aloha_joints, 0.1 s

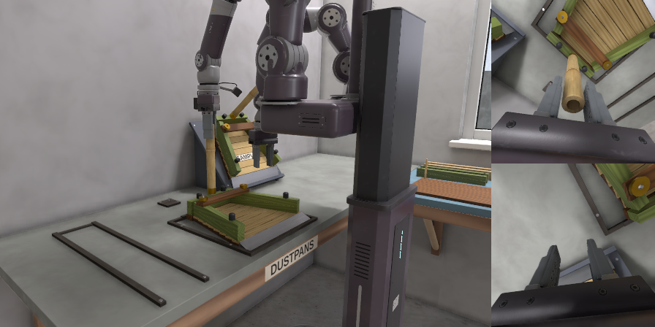R joints -31 23 51 101 -1 5 54, 302 -44 134, 0 0 -100, 37 93 0, 44. L joints -3 -6 54 104 0 28 36, 341 177 259, -1 0 -100, -55 84 1, 35. Torso joints 826. Base. Camera -456 922 388, 64 -74 -20, -75 -66 0
[-0.046, -0.101, 0.945, 1.816, -0.008, 0.488, 0.634, 0.37, -0.541, 0.407, 0.886, 1.771, -0.022, 0.079, 0.940, 0.46, 0.826, 0.000, 0.000, 0.000]

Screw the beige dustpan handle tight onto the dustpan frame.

[-0.044, -0.097, 0.939, 1.821, 0.002, 0.488, 1.120, 0.37, -0.541, 0.407, 0.885, 1.771, -0.021, 0.080, 0.940, 0.46, 0.826, 0.000, 0.000, 0.000]
